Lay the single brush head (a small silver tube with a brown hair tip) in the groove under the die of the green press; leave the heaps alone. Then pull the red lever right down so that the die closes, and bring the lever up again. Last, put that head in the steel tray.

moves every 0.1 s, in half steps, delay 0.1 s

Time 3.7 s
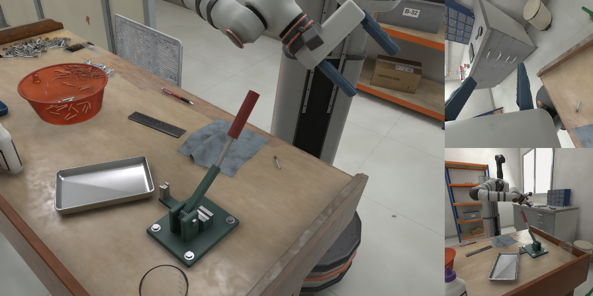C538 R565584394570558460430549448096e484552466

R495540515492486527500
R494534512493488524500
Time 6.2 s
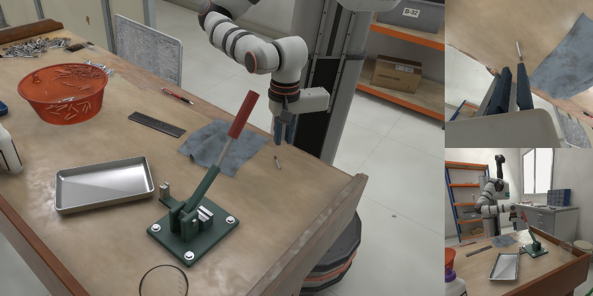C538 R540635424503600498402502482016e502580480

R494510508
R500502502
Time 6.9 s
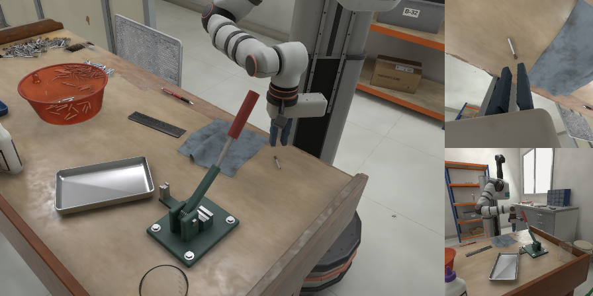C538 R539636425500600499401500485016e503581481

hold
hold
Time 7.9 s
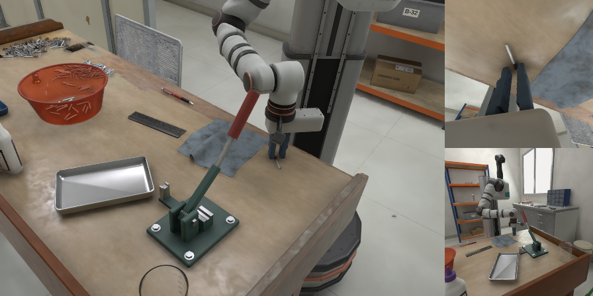C538 R539647425500600500401500485016e510586484

hold
hold
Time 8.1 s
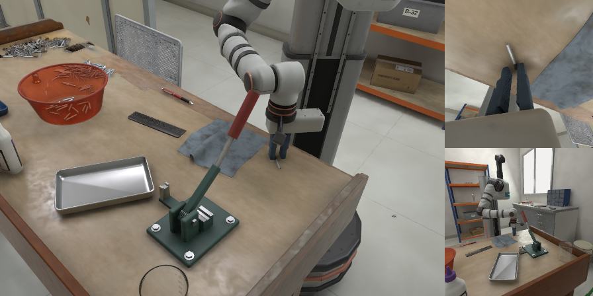C538 R540647425500600500401500485016e510586484

R502500500500502500484
hold
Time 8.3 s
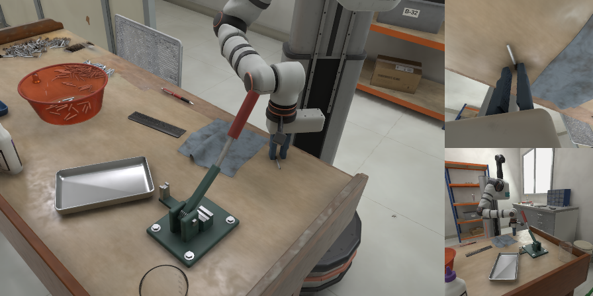C538 R540647425500600500401500485016e510586484

hold
hold
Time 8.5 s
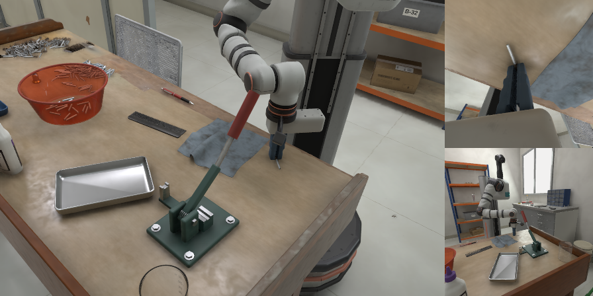C538 R540647425500600500401500486004e510586484

hold
hold
R503482497
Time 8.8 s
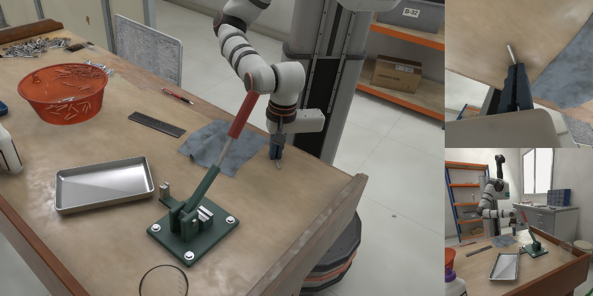C538 R540647425500600500401500486004e510586484

R504462491499502502500
R507448470495510503500
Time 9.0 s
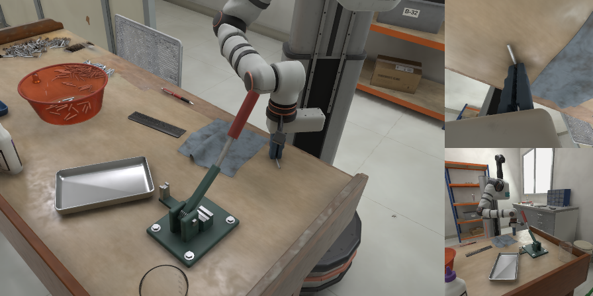C538 R540644424500600500401500486004e509586482

R510438444490518502500
R507432422488528501500
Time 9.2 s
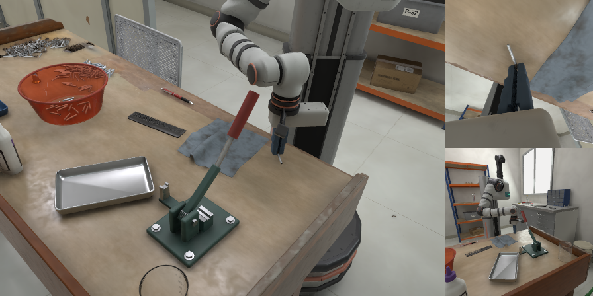C538 R541638420499600497400499491004e509586477

R503428407485538499500
R495430400487548497500
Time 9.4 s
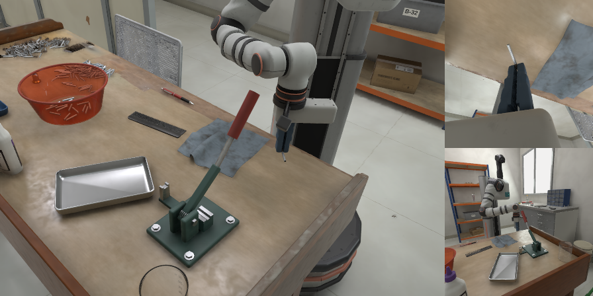C538 R541630411499600492400499504004e510587469

R487436398490558494500
R474448403496568491500
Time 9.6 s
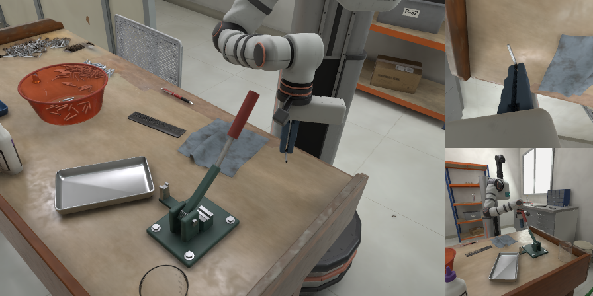C538 R540622400499599489403502523004e511587459

R465462410497576488500
R456476418499580488500
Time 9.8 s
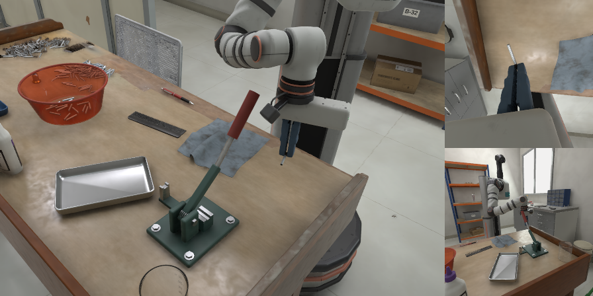C538 R537617389500599488413506549004e512585451

R451488429504584489500
R449500440506586490500
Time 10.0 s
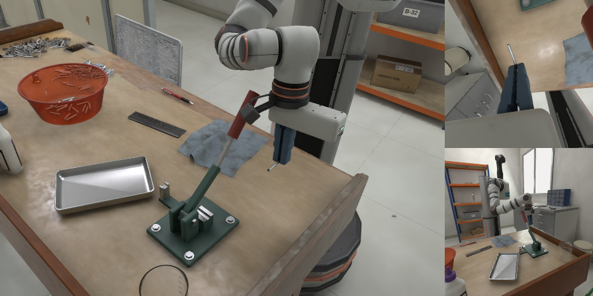C538 R532615380502599489433509574004e512582444

R449508448506586492500
R450514454507588496500
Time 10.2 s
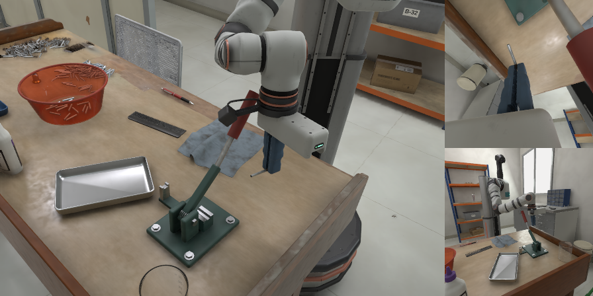C538 R526615374503600492461509592004e512579440

R451520458506588499500
R452524462506586499500
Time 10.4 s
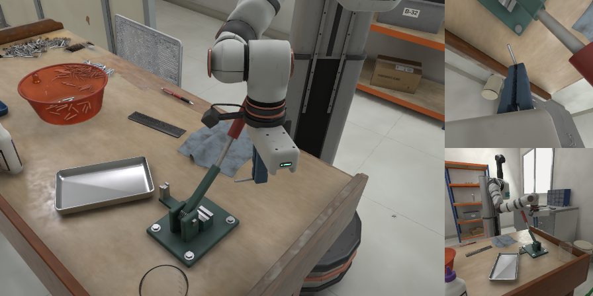C538 R520617369502600494494506600004e513577435

R455524463506582501500
R462522468506572501500
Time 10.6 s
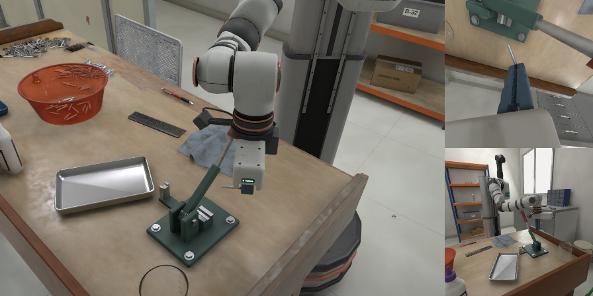C538 R515619364502600497527503596004e514573431

R469518474504560501500
R476514483502546501500
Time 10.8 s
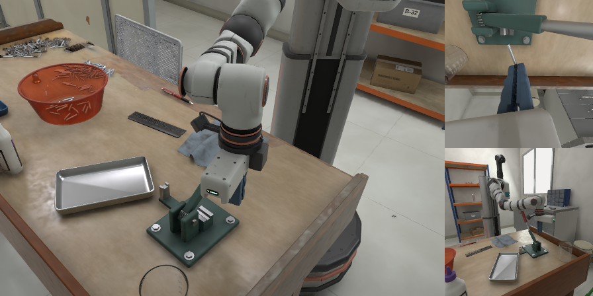C538 R511621361502600499550500586004e515570427

R486510491500530502500
R493504497499514502500
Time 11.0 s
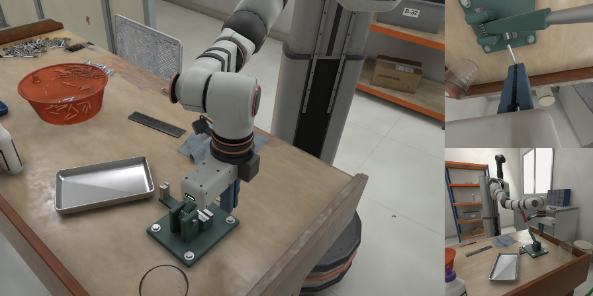C538 R509622359502600499561499579004e516569426

hold
hold
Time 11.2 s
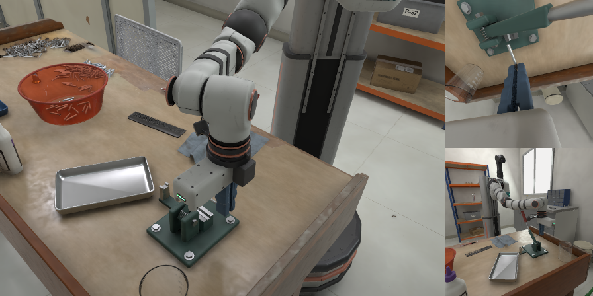C538 R508623358501600499566500575004e516568426

hold
hold
hold
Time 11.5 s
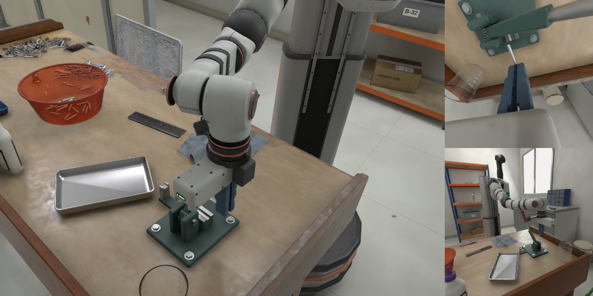C538 R508623358501600499566500575004e516568426

R501500504
hold
R501498504
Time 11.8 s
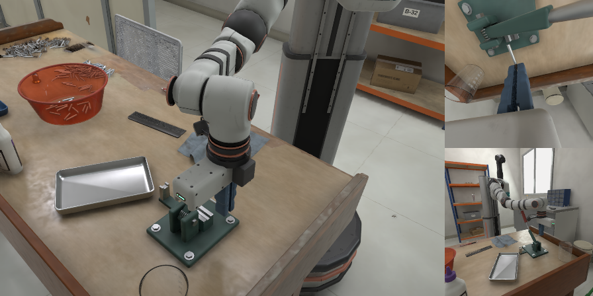C538 R508623359501600499566500575004e516569426

hold
hold
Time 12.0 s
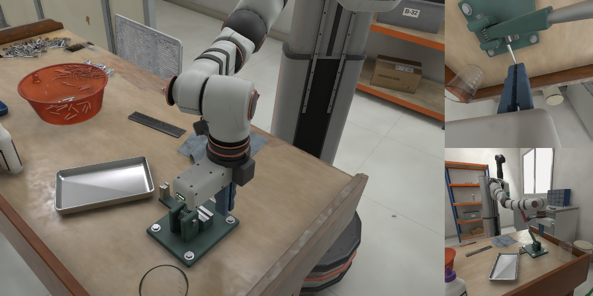C538 R508623359501600499566500575004e515569426

R501516504
R497534507
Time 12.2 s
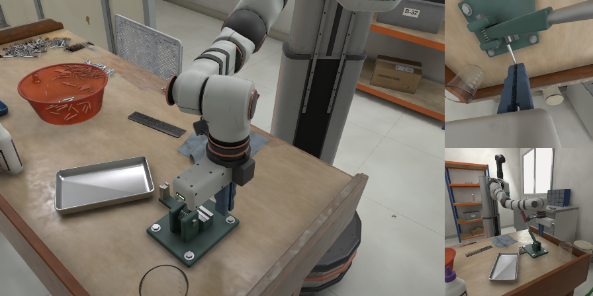C538 R508624359501600499566500575004e515569426

R492540510502502501500
R487538513
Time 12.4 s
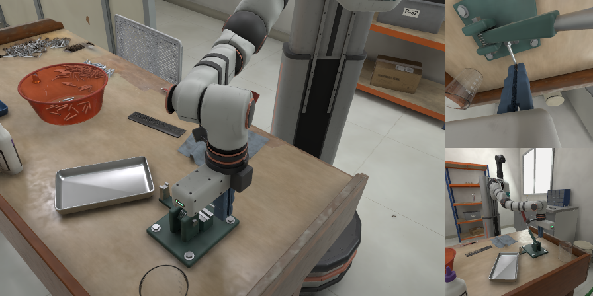C538 R507629360501600500566499575004e516569426

R485532516
R485524516
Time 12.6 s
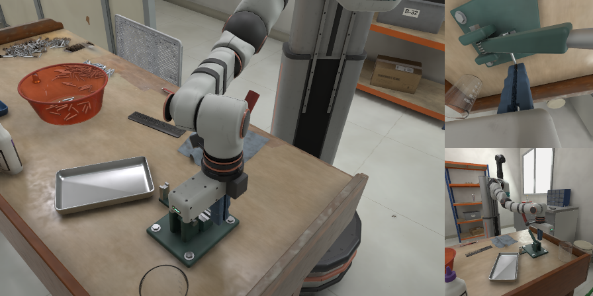C538 R505633361501600500566499575004e516569426

R490516510
R497512507
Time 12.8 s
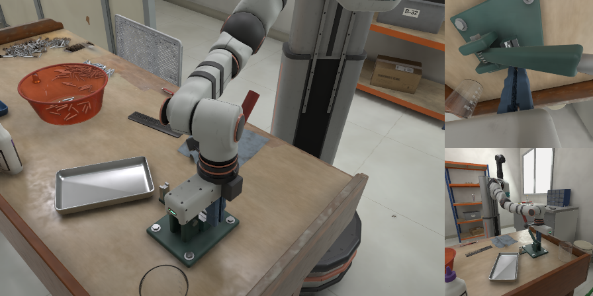C538 R504635362500600500566500575004e515570427

hold
R502500501500500500510
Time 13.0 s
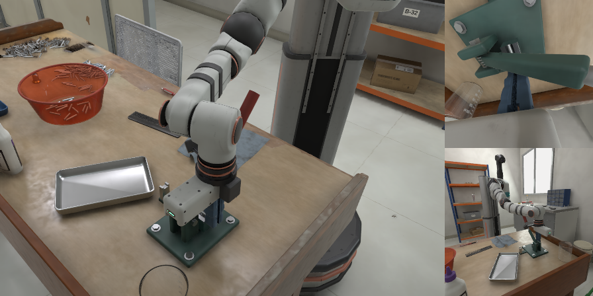C538 R504637363500600500566500575004e515571428

R503498503
hold
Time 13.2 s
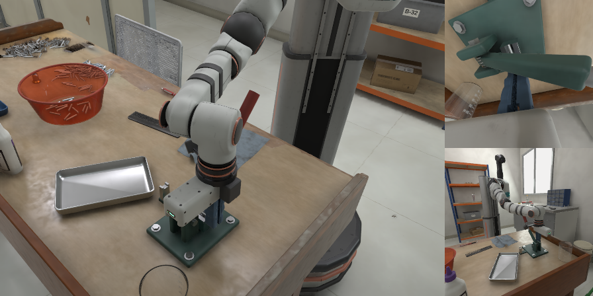C538 R504637363500600500566500575004e515570428

hold
hold
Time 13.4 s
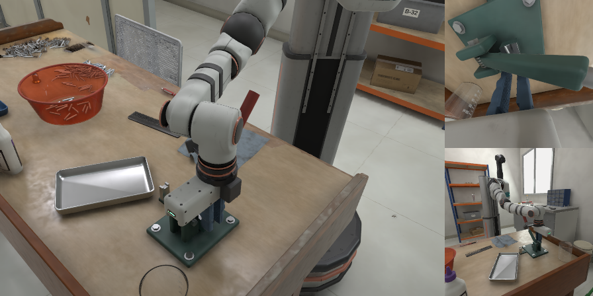C538 R504637363501600500566500575016e515571428

hold
hold
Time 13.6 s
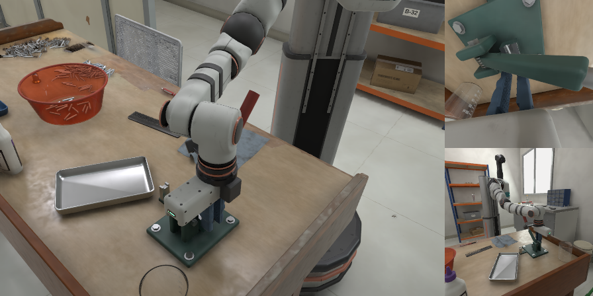C538 R504637363501600500566500575016e515571428

R507478503500498500500
R511456502498492499500
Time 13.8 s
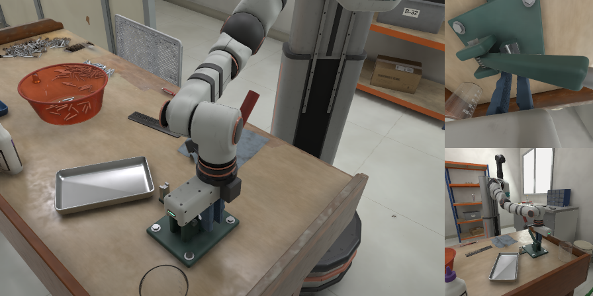C538 R504635363501600500566499575016e515571428

R510440508491472490500
R510430516488448482505
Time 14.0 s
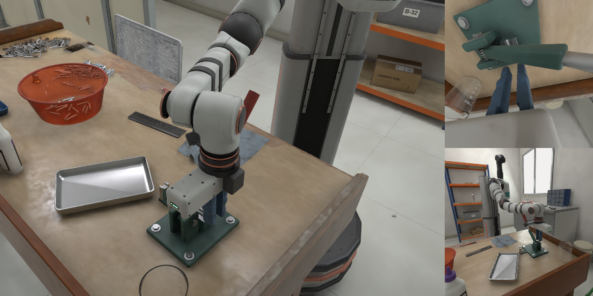C538 R505628363504600497558500581016e512572431

R510422524485432481500
R509418529483422481513
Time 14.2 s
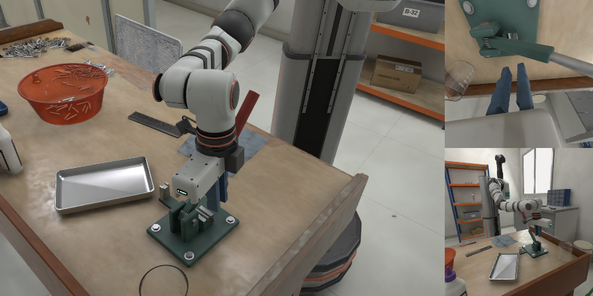C538 R506620366512599494536502593016e507571435

R505416540486420483500
R502416551488420482507
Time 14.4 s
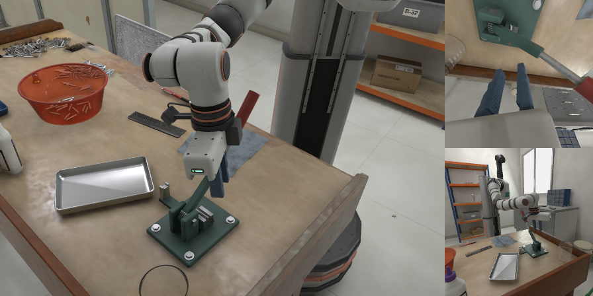C538 R507611370519598493506506600029e502569439

R496422564492424481500
R493432576494430481506
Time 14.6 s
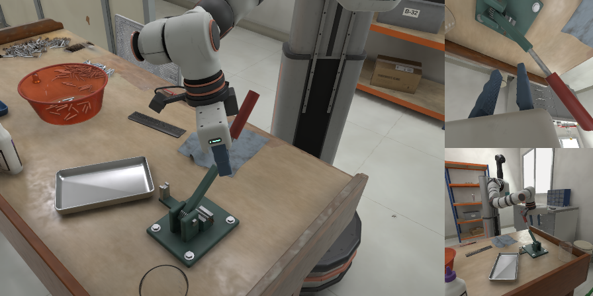C538 R506602376527596496478511597036e497565443

R497448577496444481500
R506464569498456482500
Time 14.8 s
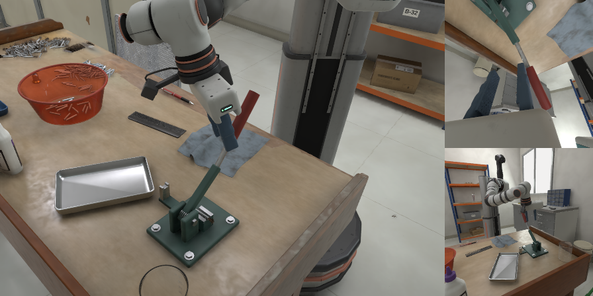C538 R505596385534594500457515589042e492561448

R512484551501470485500
R518502533502482489500
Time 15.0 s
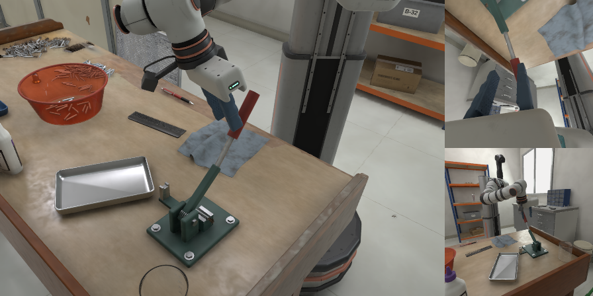C538 R507594391539592505447518583042e489559452

R524524515503490493500
R526540504
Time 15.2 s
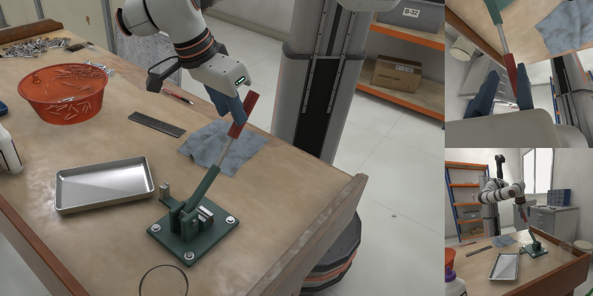C538 R509597392541591507444519581042e489560453

R525542500
R520532499500500500460
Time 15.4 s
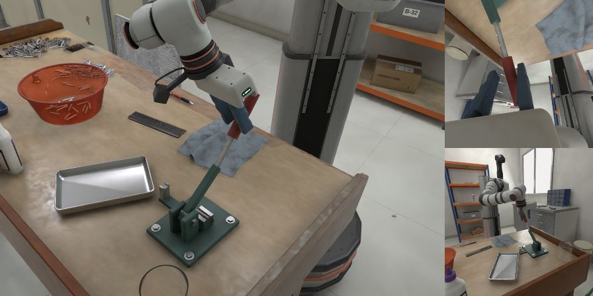C538 R512602392541591507444519581042e491563453

R514516497500500500460
R509502494500500500460
